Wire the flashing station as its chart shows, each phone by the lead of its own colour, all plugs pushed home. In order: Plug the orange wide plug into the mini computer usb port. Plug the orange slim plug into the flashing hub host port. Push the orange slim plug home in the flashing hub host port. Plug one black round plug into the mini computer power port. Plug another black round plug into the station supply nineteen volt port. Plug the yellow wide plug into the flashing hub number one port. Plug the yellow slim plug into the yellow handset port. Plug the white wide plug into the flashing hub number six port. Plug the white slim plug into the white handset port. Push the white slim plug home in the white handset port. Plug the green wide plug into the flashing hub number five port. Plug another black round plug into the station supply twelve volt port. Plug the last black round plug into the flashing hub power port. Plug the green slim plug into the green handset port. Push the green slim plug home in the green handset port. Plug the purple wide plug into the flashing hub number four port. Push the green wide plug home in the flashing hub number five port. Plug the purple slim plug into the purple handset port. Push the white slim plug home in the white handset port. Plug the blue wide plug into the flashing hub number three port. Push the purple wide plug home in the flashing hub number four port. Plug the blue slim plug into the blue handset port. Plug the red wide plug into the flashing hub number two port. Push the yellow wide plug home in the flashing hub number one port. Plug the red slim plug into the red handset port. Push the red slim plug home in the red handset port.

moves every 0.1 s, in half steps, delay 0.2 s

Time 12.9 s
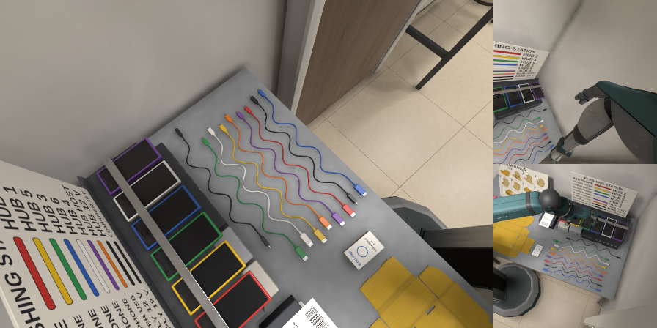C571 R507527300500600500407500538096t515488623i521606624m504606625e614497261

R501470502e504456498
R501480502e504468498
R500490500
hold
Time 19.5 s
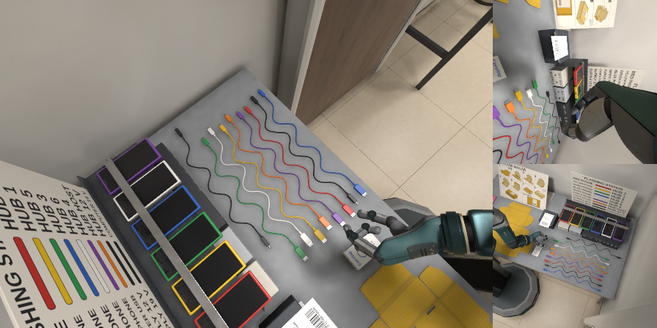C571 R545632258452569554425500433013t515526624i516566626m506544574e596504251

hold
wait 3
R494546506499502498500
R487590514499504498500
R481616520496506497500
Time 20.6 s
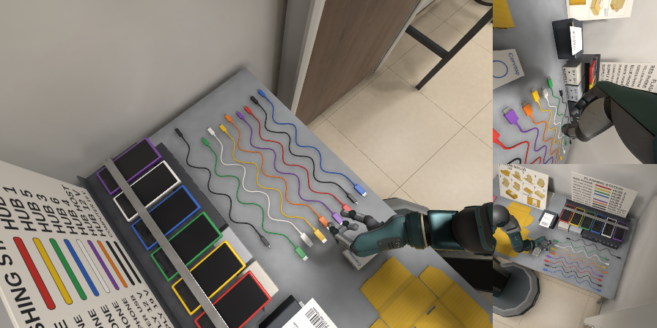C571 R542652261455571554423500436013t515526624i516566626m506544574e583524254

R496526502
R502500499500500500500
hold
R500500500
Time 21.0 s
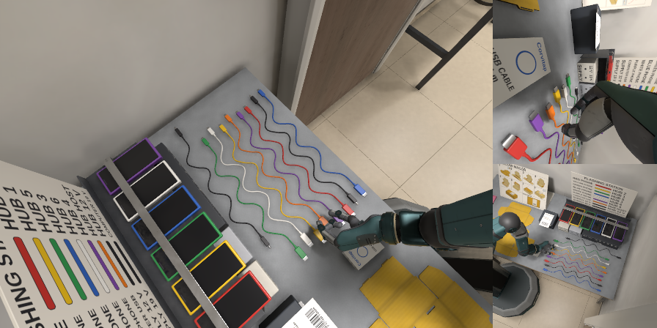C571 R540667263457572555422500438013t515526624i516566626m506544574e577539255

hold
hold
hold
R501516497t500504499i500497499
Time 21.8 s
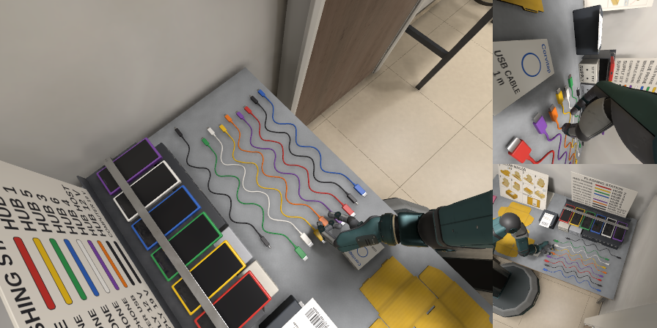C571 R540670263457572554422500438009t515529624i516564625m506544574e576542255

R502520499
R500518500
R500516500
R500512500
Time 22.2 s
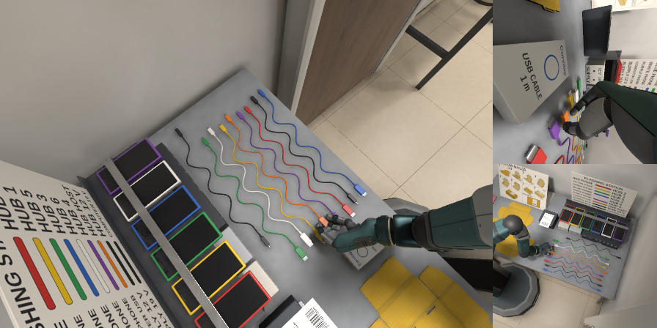C571 R541676262456572554422500437008t515530624i516563626m506543574e575548255

Rt501506500i501495500
hold
Rt501507500
Rt501503499
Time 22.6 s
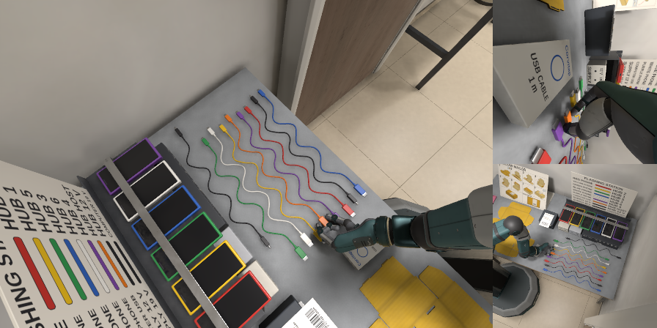C571 R541677262456571554422499437008t514529625i515562625m506543574e575549255

Rt501506498i501495498m500500499
Rt501508498i501493498m500500497
Ri501492498
Rm500500497
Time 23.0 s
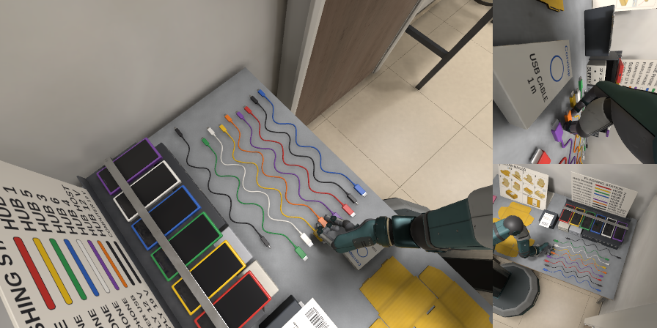C571 R541677262455571554422499437004t514532625i515560626m506544574e575549255

Rm500500497
hold
Rm500500497
R502508504497502495500
R498506508483514486500m500500497
R495504512471526477500
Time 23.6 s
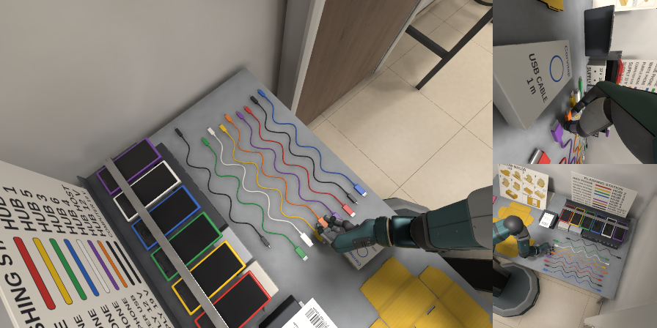C571 R541677262455571554422499437004t514533625i515560626m506544569e575549255

R493504516463534475500
R492504518462538477500
R491504521463540479500
R491506521464544484500
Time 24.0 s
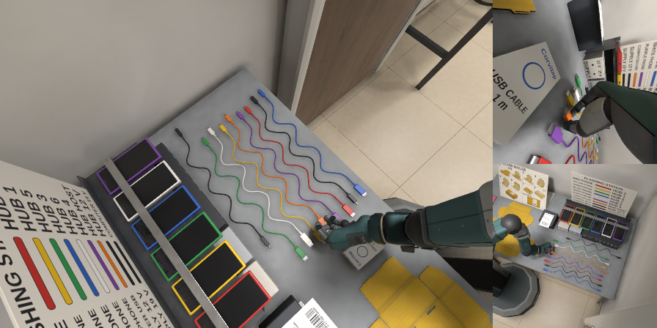C571 R540677262471584546414498449003t514533625i515560626m506544567e576543256

R491506521464546488500
R492506523466546491500t503508498i501494498m500500499
R491506521467546493500
R491508521466548496500
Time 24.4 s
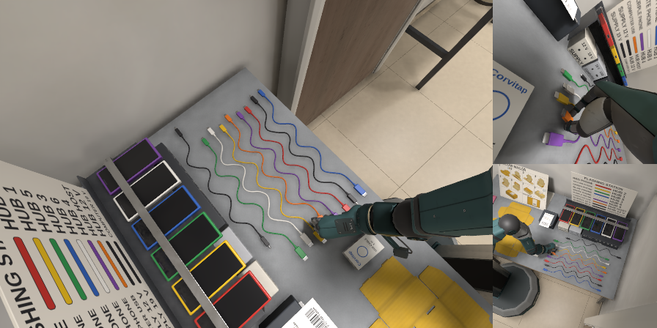C571 R539676264492596527403498477003t513533625i516559626m506544566e578538259

R492508518467548502500
R491508516469548506500
R492508518468548508500
R492510518469548510500
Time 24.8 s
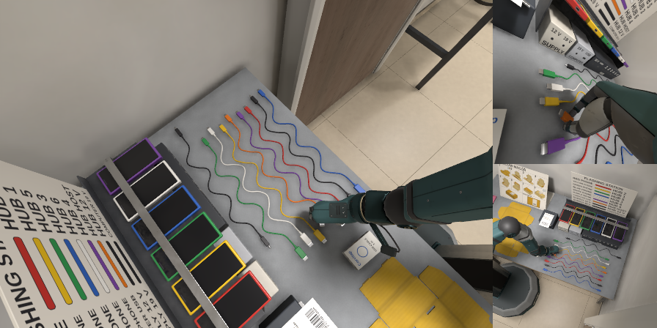C571 R538676267500600505401500510005t514531625i516558625m506544566e579536263

R494510519469548515500i500497499
R495510521470546516500i500495499
R497512520469546519500
R495512521470546524500
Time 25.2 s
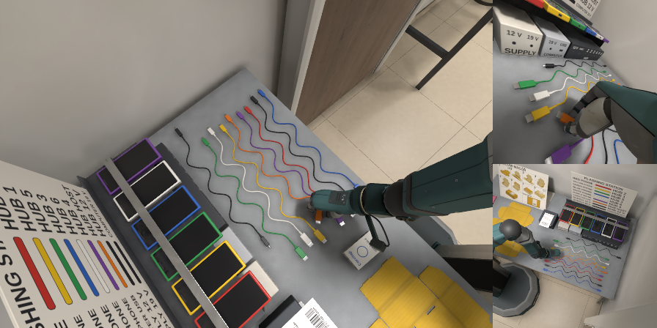C571 R537676269493598484409500542006t513530625i516557625m506544566e579538266

R498514522472544527500
R503516521472542529500
R504518523473540533500
R505518525473538538500
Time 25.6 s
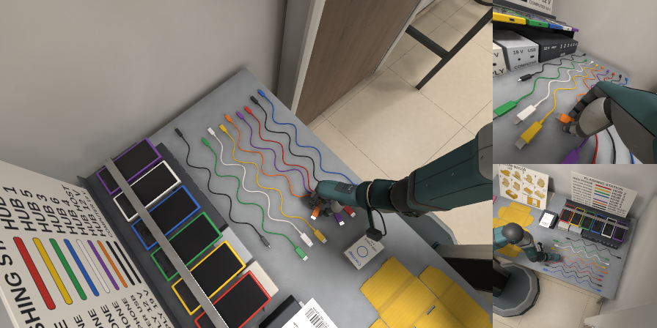C571 R536676272472591470427500568006t514529625i516557625m507544565e579542270

R506518527475534541500
R507518526476530543500
R509520525477528545500
R511520524477524545500
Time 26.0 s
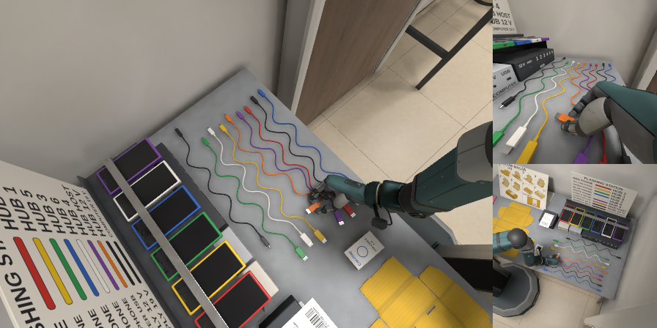C571 R536677275443574464447500585005t518529626i516556625m506544565e578553273

R510520518485516531500
R506518511
R504516507496502502500
R503514505499502498500
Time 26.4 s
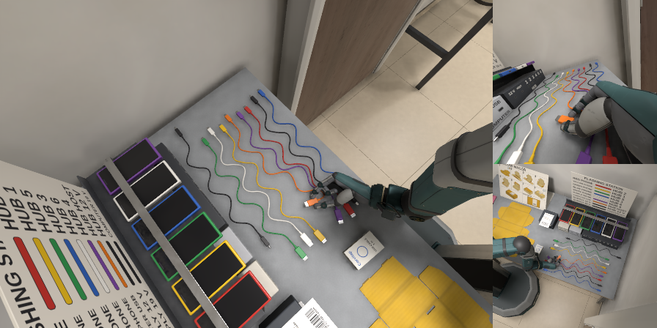C571 R537678279419548466461499592005t518528626i517554624m506544565e578568275

hold
hold
Rt498519495i501494498
Rt498526492i502487495
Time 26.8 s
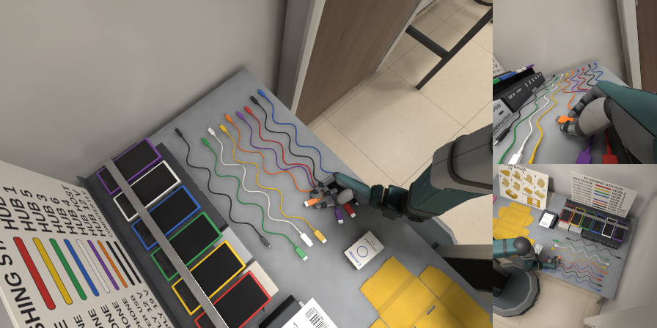C571 R537678279418546466462500592005t519528626i517553624m506544565e578570275

Rt499529490i503484493m500501499
Rm500501498
hold
Rm500500498
hold
R501502502
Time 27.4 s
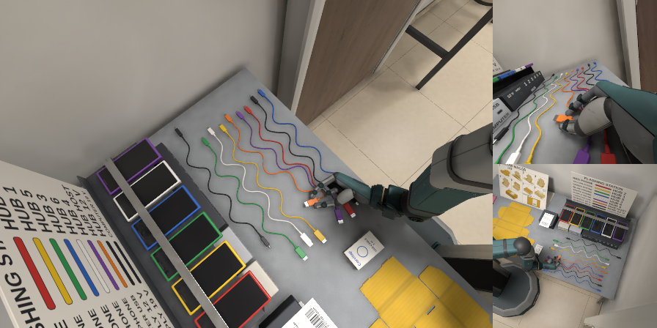C571 R537679279418546466462500592006t522528626i524553625m506545564e579570275

R501484502
R501460502502500499500
R500442496502498499500
R499432485503494496500t505518495i494488495
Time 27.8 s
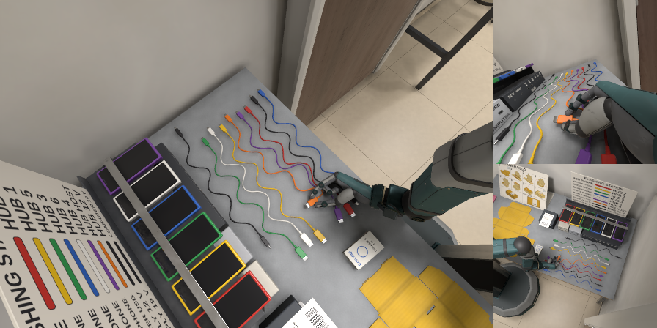C571 R537677279418547466462500592003t514532625i525554625m506545563e578569275

R497420465504488491500t507511497i493493497
R494408448507484487500t504503499i496499499
R497402440509480484500t505504499i499496498
R497400436509478484500t504498502i498502502m500499512
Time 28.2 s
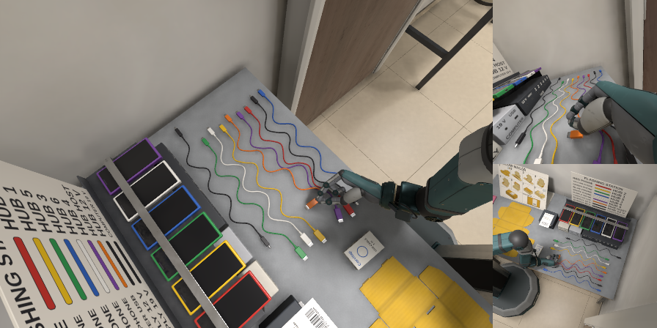C571 R537662275423552463457500590000t511543622i519550623m506545563e578554273

R494402435510478485500
R493404438508478486500t505500502i499501502
R494402439508478486500t504502501
R495400441508480486500t502505499i501493498m500500499
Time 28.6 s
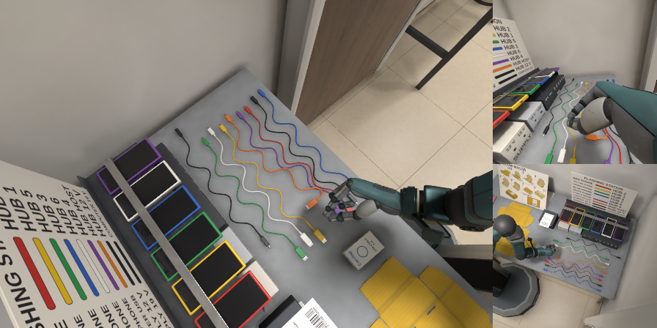C571 R537645264433561458446499584000t511541623i517552625m506543571e582527264

R497432461t503514495i503484494m500500497
R498472483503494496500t502506498i501492498
Rt501504499i500495499m500500497
Ri499497499m500500497
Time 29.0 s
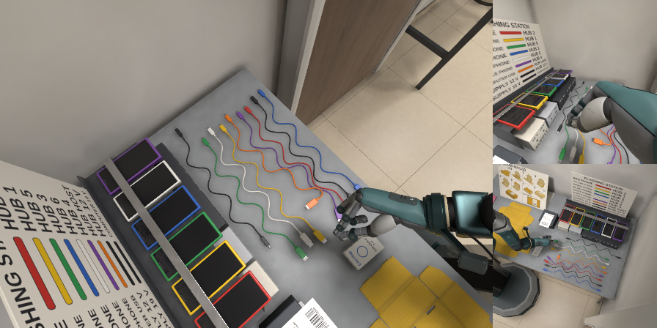C571 R536626253444569454436500577000t514541624i518550625m506544573e595505256

Rt501503499m500500497
Ri501497499m500500497
Rm500500499
hold
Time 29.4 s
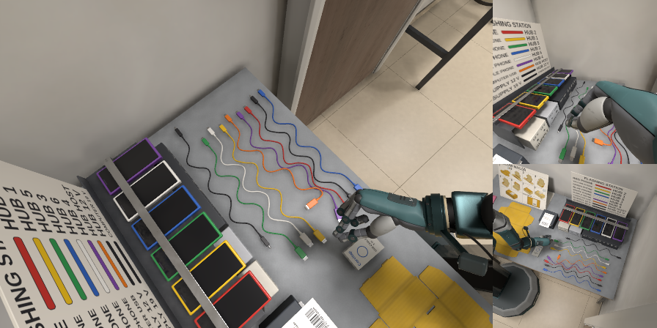C571 R536626253445569454435500576000t513540625i517551625m506544569e595505256

Rt501503499i500501500m500500502
Rm500500503
Rt501503499m500500503
Rm500500503
hold
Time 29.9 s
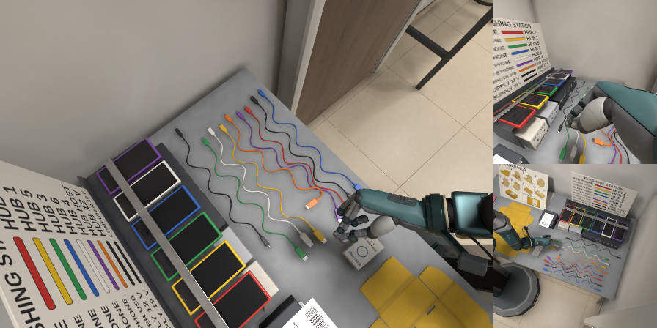C571 R536626253445569453435500576000t513539625i517550625m506544570e595505256

hold
Rm500500501
hold
hold
Rt501503499
hold
hold
hold
hold
Rm500500499
hold
hold
hold
hold
Ri500502500
hold
hold
Rt501503499i500502500
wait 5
Rm500500499
hold
hold
Rt500496501i499512503
Rt500481503i498529504m500500501
Rt499465502i498549500m500500502
Rt501454498i499546496m500500503
